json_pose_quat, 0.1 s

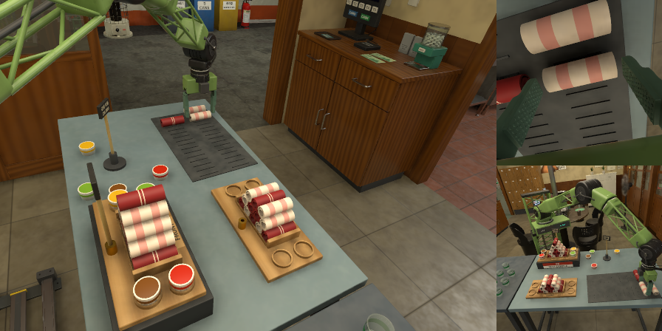R 1077 273 38, 0 0 -100, 89 -46 0, 93. Base. Camera 255 -402 595, 70 38 -60, 53 -84 9
{"arm": {"position": [1.077, 0.273, 0.038], "rotation": [0.000, 0.854, 0.520, 0.001], "gripper": 0.093}, "base": [0.000, 0.000, 0.000]}

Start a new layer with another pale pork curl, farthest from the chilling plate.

{"arm": {"position": [1.078, 0.273, 0.024], "rotation": [0.001, 0.854, 0.520, 0.002]}}
